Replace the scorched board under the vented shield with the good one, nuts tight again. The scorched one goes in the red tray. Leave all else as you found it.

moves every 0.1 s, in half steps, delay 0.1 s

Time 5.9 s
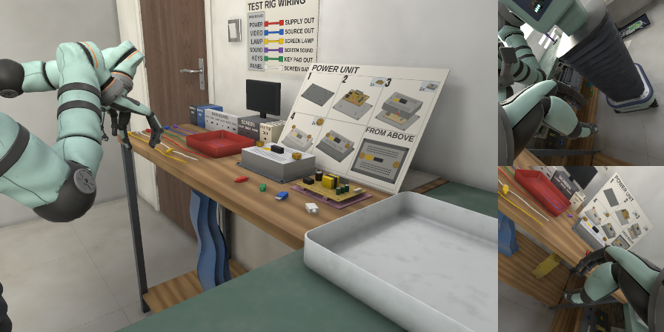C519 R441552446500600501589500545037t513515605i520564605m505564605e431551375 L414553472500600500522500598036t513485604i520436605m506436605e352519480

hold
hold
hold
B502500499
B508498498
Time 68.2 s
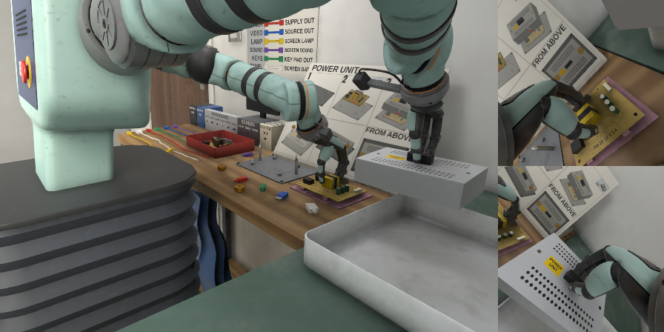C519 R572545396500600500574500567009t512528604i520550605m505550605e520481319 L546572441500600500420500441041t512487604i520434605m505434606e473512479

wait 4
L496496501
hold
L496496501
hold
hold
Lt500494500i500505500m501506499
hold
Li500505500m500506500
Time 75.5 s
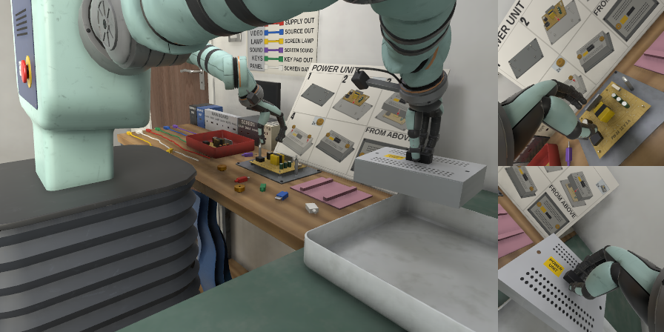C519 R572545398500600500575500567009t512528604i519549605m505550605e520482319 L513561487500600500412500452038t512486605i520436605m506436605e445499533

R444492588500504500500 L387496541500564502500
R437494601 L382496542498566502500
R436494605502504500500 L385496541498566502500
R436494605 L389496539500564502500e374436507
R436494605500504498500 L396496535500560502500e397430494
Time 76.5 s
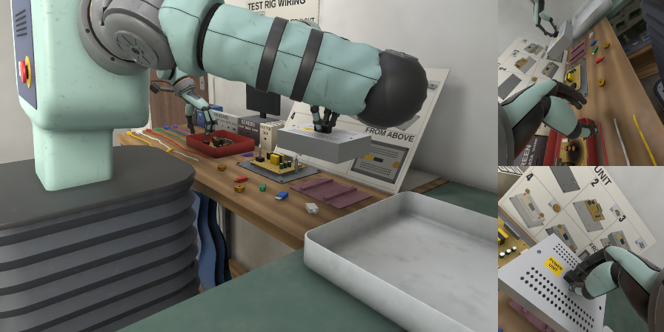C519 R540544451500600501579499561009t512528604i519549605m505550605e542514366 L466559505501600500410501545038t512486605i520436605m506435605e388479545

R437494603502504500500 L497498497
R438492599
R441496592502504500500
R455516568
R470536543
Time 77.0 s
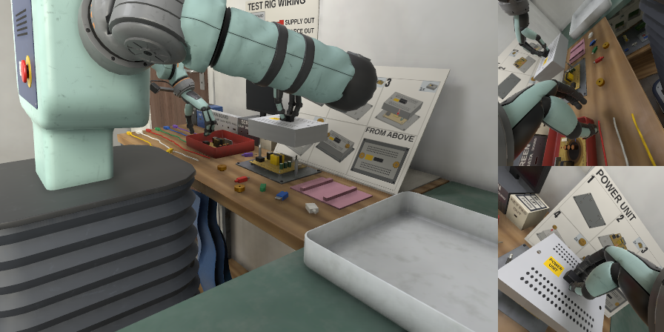C519 R523544480500600500581500558009t512528604i519549605m505550605e538515401 L465559505500600500410500544038t512486605i520436605m506435605e388479545

R488554520
R498568502
R501562494
R502544492
R501522494
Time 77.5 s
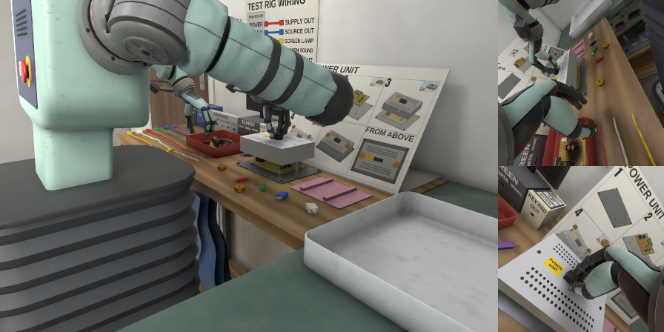C519 R519559486500600501581500558009t512528604i519549605m505550605e533523405 L465559505500600500410500544038t512486605i520436605m506435605e388479545

R501506496
hold
hold
hold
hold
R501496496 L501498496
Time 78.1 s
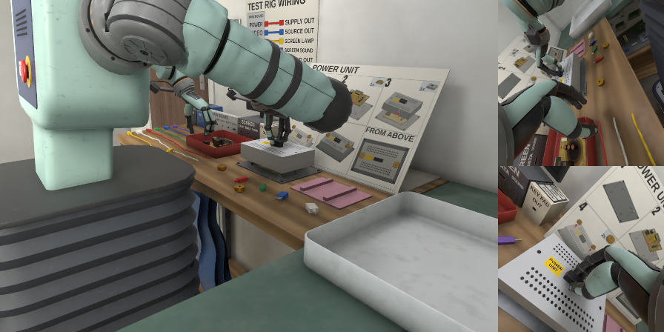C519 R519562486500600501581500558009t512528604i519549605m505550605e532525404 L465559505500600500410500544038t512486605i520436605m506435605e388479545

R503496495 L503498495
R503496495
hold
L499496496
hold
hold
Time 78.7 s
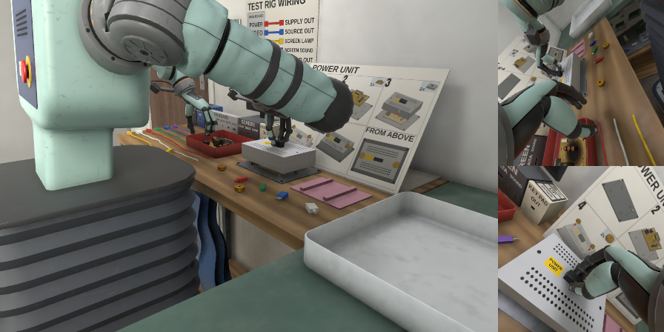C519 R520562485500600501581500558009t512528604i519549605m505550605e533525404 L466559505500600500410500544038t512486605i520436605m506435605e389479545

R498502498500502498500
R498508500
R498510500502500500500
R498510498
R501508496
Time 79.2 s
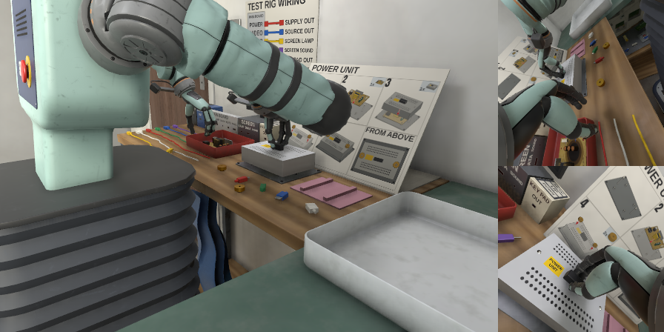C519 R519565486500600501582499557009t512528604i519549605m505550605e532526404 L466559505500600500410500544038t512486605i520436605m506435605e389479545

R501506496
R498502498
R498498498
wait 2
R498498498t501509498i500495499m500496499 Lt500499500i500501500m500501500
Rt500499500i500499500m500499500
Ri500501500m500501500
Rt500498500i499502500m500502500
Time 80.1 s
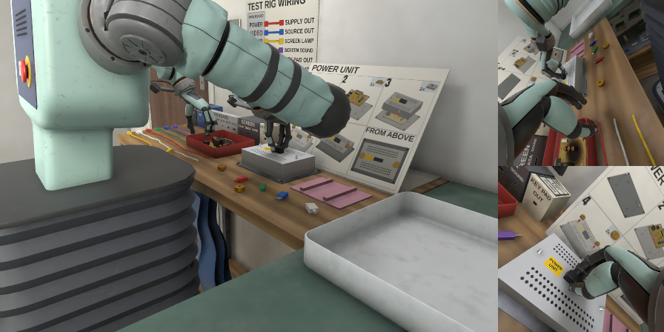C519 R519566486500600502582499557010t512527604i520550606m506550606e531527403 L466559505500600500410500544037t512485605i520436605m506436605e389479545

Rt500499500i500503500m500503500
Rt500498500i500503500m500503500
Rt500492500i500508500m500508500
Rt501490500i500511500m500511500
hold
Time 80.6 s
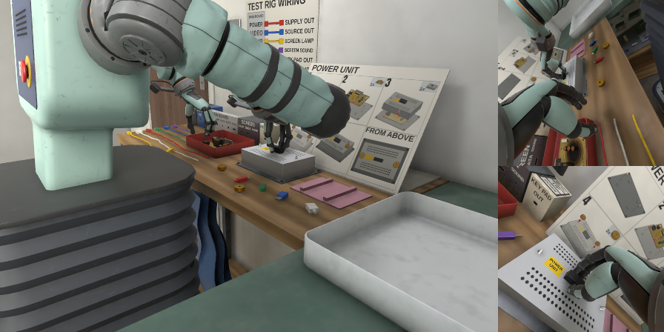C519 R519567486500600502582499558022t512522605i520556606m506556606e531528403 L466559505500600500410500544036t512485605i520436605m506436605e389479545

hold
hold
hold
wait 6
R501486496
R501468496498500500500
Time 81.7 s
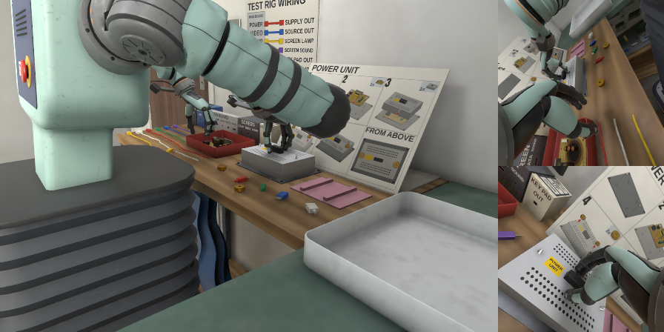C519 R519567486500600502582499558036t513515604i520563606m506564606e531528403 L466559505500600500410500544036t512485605i520436605m506436605e389479545

R496460491498492500500 L499496496
R486466479498480500500
R476480460498462500500
R466492441500444500500
R460498428500432502500 L501496496
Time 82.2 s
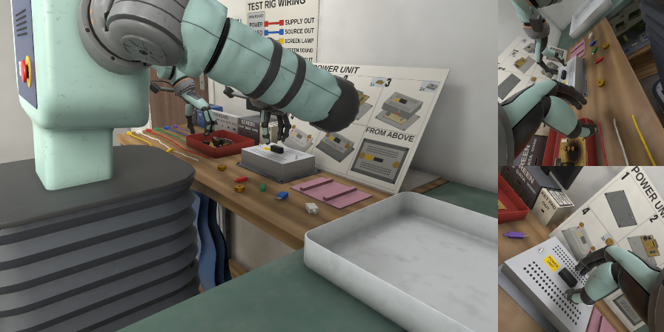C519 R517559481501600500571499570036t513515604i520563606m506564606e535524399 L466559505500600500410500544036t512485605i520436605m506436605e389479545

R457500423500428502500
R455500423500426502500 L504500491
R453502424500424502500 L512506480
R455502425500424502500 L527514461500502500500
R457500425500424502500 L544522440
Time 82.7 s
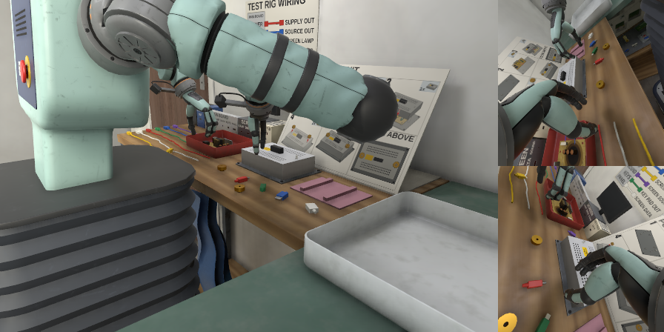C519 R505560461501600501511499599036t513515604i520563606m506564606e540522374 L467560502500600500410500544036t512485605i520436605m506436605e391480545

R459508432500432502500 L551528427
R469522446500446502500 L551530425
R479532465498464502500 L545524436
R487536483498484502500 L530516455
R493530492500494500500 L516508475
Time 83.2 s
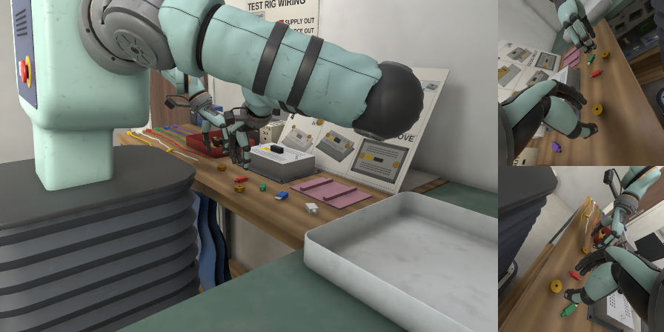C519 R496565446500600501457499590036t513515604i520563606m506564606e540518361 L480568485499600500411499545036t512485605i520436605m506436605e413496546

R497514497500498500500
hold
hold
hold
hold
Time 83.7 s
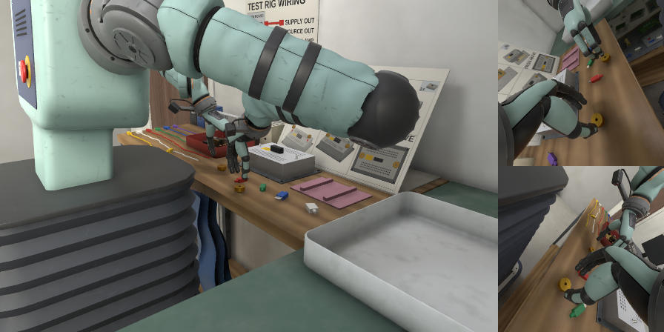C519 R495569445500600500455500589036t513515604i520563606m506564606e539520360 L482569482500600500411500545036t512485605i520437605m506436605e416499545

L498498500
R498498502 L498498502
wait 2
R498496500
hold
R498502500 L498502498
R498514500 L497514497
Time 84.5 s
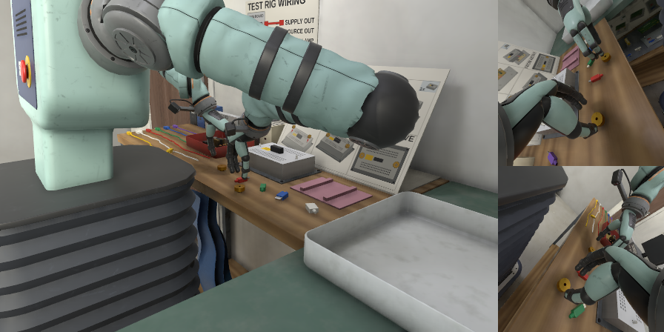C519 R495569445500600500455500589036t513515604i520563606m506564606e539520360 L482569482500600500411500545036t512485605i520436605m506436605e416499545

R497524497 L496524499
R497528497 L498530500
R498528500 L498528498
R498522500 L498522500
R498512498 L498512500
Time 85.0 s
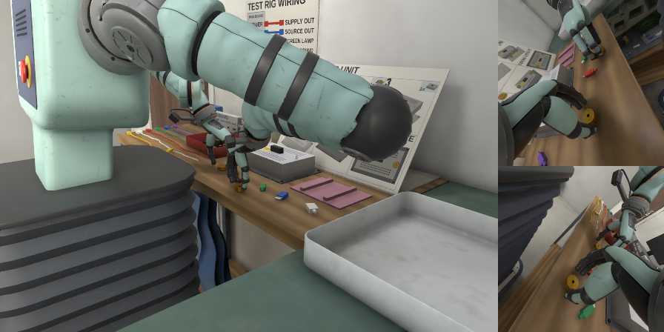C519 R495576445500600500455500589036t513515604i520563606m506564606e537524360 L482576482500600500411500545036t512485605i520436605m506436605e416504544

R498504498 L498504498
hold
hold
Rt500503500i500496500m500496500 Lt500497500i500503500m500503500
Rt500506500i500494500m500494500 Lt500495500i500505500m500505500
Lt500495500i500505500m500505500
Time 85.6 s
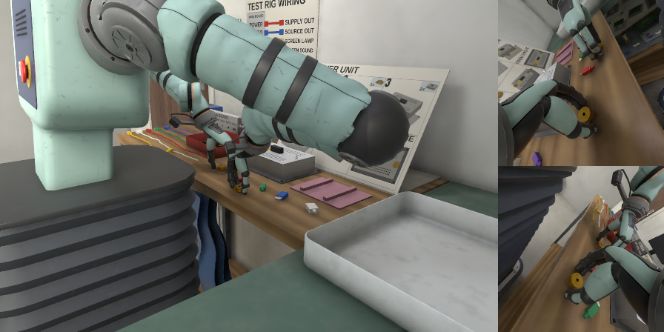C519 R495578445500600500455500589035t513516604i520563606m506563606e537525359 L482578482500600500411500545035t513485605i520437605m506437605e416506544

Rt500505500i500494500m500494500 Lt500495500i500505500m500505500
Rt500504500i500494500m500494500 Lt500496500i500505500m500505500
Rt500504500i500494500m500494500 Lt500496500i500505500m500505500
Rt500502500i500494500m500494500 Lt500495500i500505500m500505500
Rt500504499i500497499m500498499 Lt500500499i500506500m500501500
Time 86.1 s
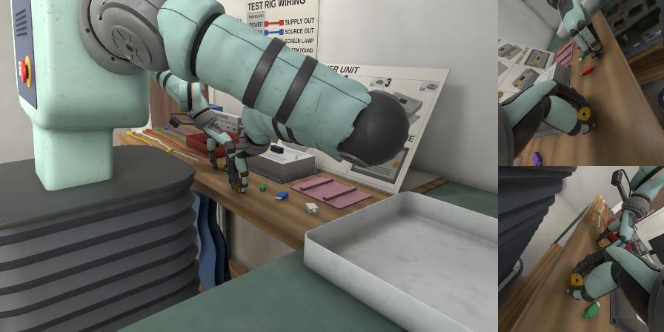C519 R495578445500600500455500589020t513522605i520554606m506555606e537525359 L482578482500600500411500545021t513478605i520445606m506444606e416506544

Rt501512497i499495498m500496497 Lt500496499i500502499m500502499
Rt502519494i499493497m499493496 Lt501489497i499504498m499505498
Ri499492497 Lt502483495i499506497m499507497
Rt502518494i499490497m499491497 Lt501487497i499505499m500505498
R498494500 L498494500i499506498m500506498
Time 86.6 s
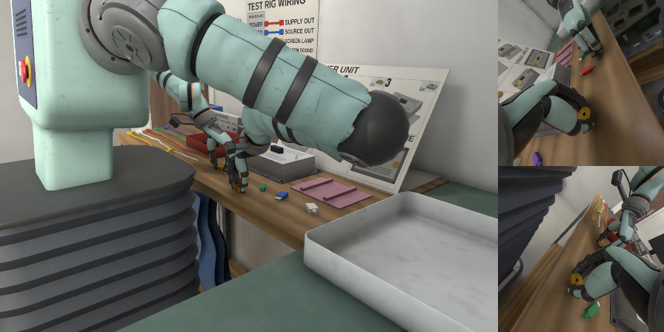C519 R495578445500600500455500589017t513524604i520554606m505553605e537525359 L482578482500600500411500545018t513477604i520446605m505446605e416506544

R498478500 L498478500i499507498
R498456500t501512497i498492498m500494498 L498458498e505464505
R500430500 L498434498
R504418501500496500500 L500420500500496500500t501487496
R513436507500482500500t501514496m500493497 L505434503500486500500t501486496i499507498m500506497
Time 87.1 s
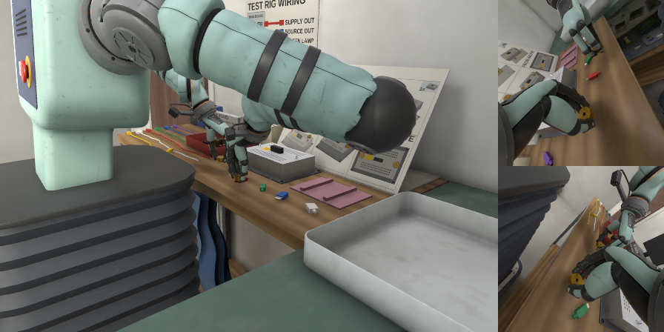C519 R495569445500600500455500589017t513523604i520553606m505553606e539520360 L482569482500600500411500545018t513477604i520447605m505447605e416499545

R525462518498466500500t501516495i499491497 L512458509500474500500t502484495i498508498m500507497
R541484529498448500500t501515496e514478540 L523480517500456500500t502484495
R553494538500434500500t501516495e509494553 L532492521500440500500t502483495i498509497
R557496541500428500500t502518495i498490497m500492497e505500571 L536498524500432500500m499508497
R557496541500424500500 L537498526502428500500
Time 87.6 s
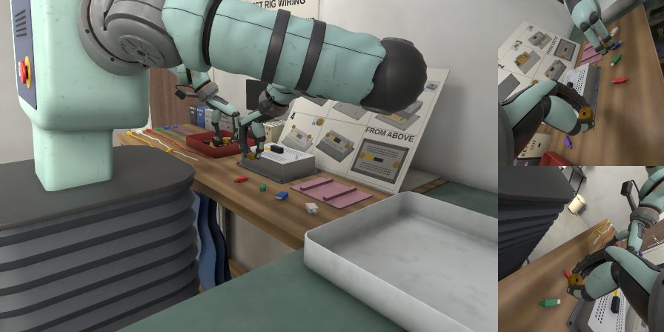C519 R504560452500600500425500566017t513523604i521553606m505553605e544511369 L487560486500600500401500513017t513476604i520446605m506447605e418496545

R557498541500424500500 L538498525502426500500e560514480
R557498541500424500500 L538498525502426498500e565508475
R557498541500424500500 L538498525502426498500e566506471
R557498541500426498500 L538498525502426498500e566502467
R550498535501434496500 L536498524502426498500e565496465
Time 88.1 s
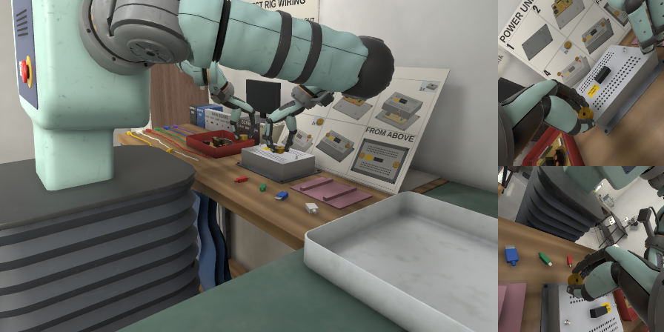C519 R521560463498600500400498499017t513524605i520553606m505553605e542509395 L498560493499600499415499447017t513476604i519447605m505447605e433499539

R541500527501446496500 L536498524502430500500e563490463
R525510516499464496500 L531498519502440500500
R511518506499482496500 L524500513502450500500
R504512501 L515508507502468498500
Rt501515495i498491497m500493497 L507516504500486498500
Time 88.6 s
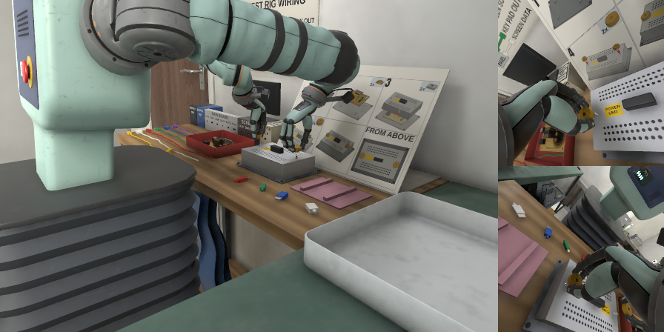C519 R530562471499600500409499458017t513524605i520553606m505553605e535507414 L507560500499600499461499408017t513476604i519447605m505447605e448496530

Rt501512496i498492497m500495498 L500510502500496500500
hold
hold
L498498498
Lt501483494m500507497
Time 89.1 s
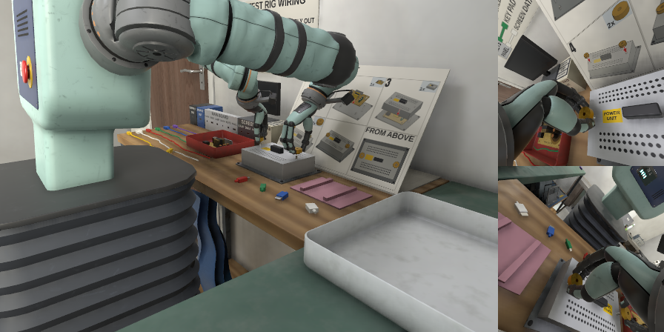C519 R531563471500600500410500457017t513523604i520553605m505553605e535507414 L508563501500600500467500405017t513476604i519447605m505447605e450497529

hold
R497496497
hold
hold
R497504495500498500500 L500502498
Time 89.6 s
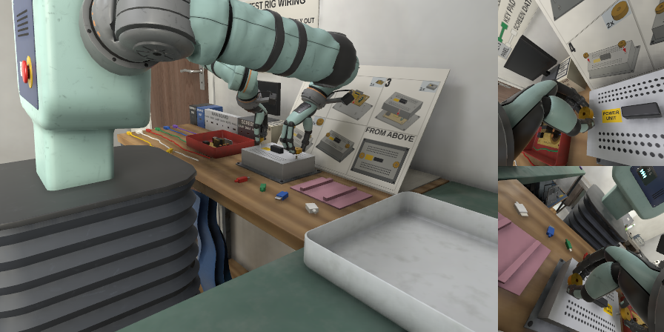C519 R531563470500600500409500458017t513523604i520553605m505553605e535507414 L508563500500600500467500406017t512476604i519447605m505447605e450498529

R497510495 L502508498
R497512497 L500510498
R498510498 L498508500
R498504498 L498504500
Rt501514496
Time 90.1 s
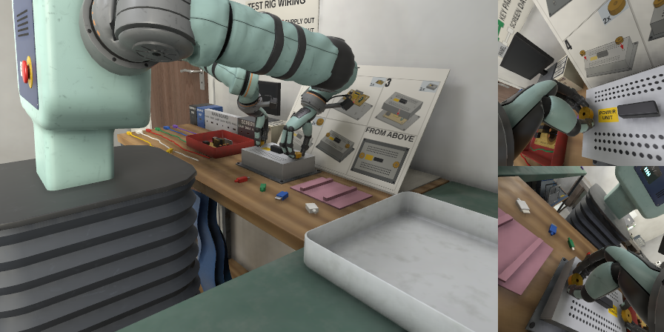C519 R530566470500600500410500457017t513523604i520553605m505553605e534509414 L508566500500600500467500406017t512476604i519447605m505447605e450499528

Rt501516496i499492498m500494498
Rt502518495i499491497m500493497
R498500498500502500500t502519494
R498500498500508500500i499490497 L498498498500506500500
R498498498500516500500 L498498498500516500500
R498498498500530500500 L496496499500532500500
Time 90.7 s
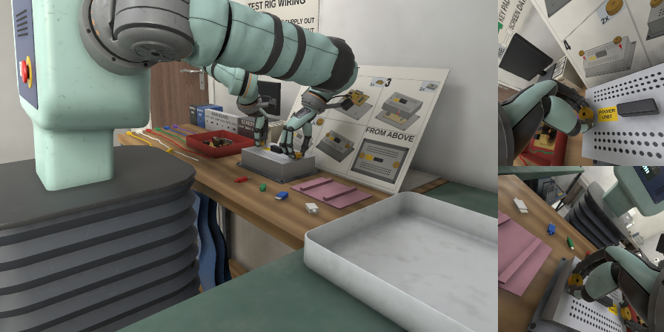C519 R530566470500600500408500461017t512523604i520552605m505553605e534509413 L508566500500600500464500407017t512476604i519447605m505447605e450500528

R498500498500548500500 L496496499500550500500
R498500498500578500500 L496498499500576500500t500483495
R498498498500604500500 L498498500498602500500
R498498498500614500500t505517495m500492497 L496498499498614500500e423488543
R498500498502614500500 L496498499500614498500
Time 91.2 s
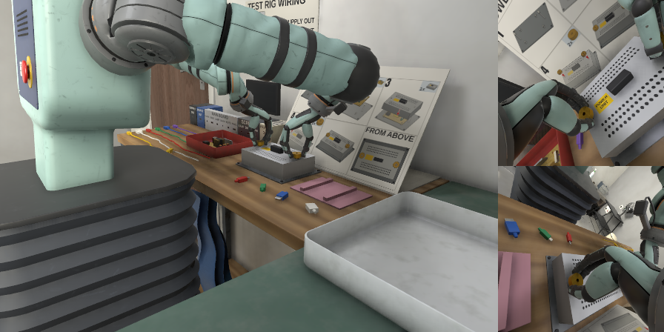C519 R530566470500600499404501528016t510524604i521552605m505553605e540512399 L508566500499600500413499451017t512476604i519446605m505447605e437503537

R499498496502606500500e516492416 L496498499498606500500
R499498496502596500500 L496498499498598500500e486448509
R499498496502588500500 L496498501498590500500
R499498496502580500500 L498496502498578500500e515468495
R497498495502574500500t505517495i497489496 L502496502500570500500t502486496i499511497e502526498
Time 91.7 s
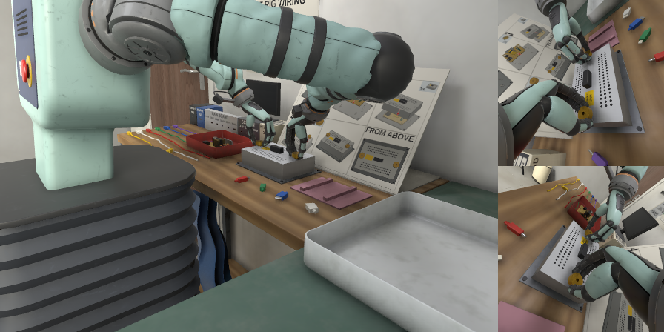C519 R531566470500600499465501594017t512524604i521553606m506554605e544509379 L508566500499600501409499542017t511475604i520446605m505446605e429491542

R495500495500578500500e495524487 L500496502500578500500
R497500497500596500500e486552499 L498498502498596500500
R498498498500610498500 L498498500498610500500
R497498497500616498500 L498496498498616502500
R497498497502616498500 L498496498500616502500
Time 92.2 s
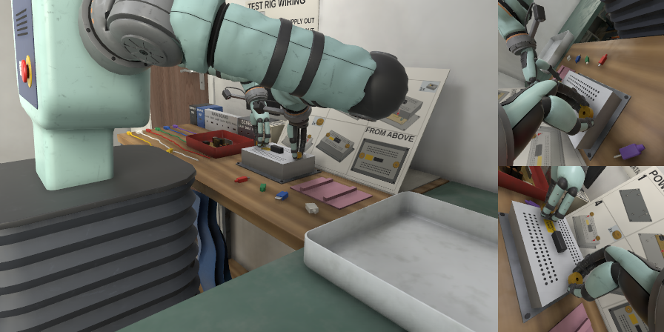C519 R531566470499600499550501586017t513525604i520554606m506554606e543515378 L508566501500600500474500597017t512475604i520446606m505446605e434502538

R497498497500616498500 L498496498500614500500
R497496497500606498500e473520586 L498496498500606500500e580514431
R496496499498584498500e482496576 L498494498502584500500
R496496499498556498500 L498494498502556500500
R496496499498526498500 L498494498502528500500
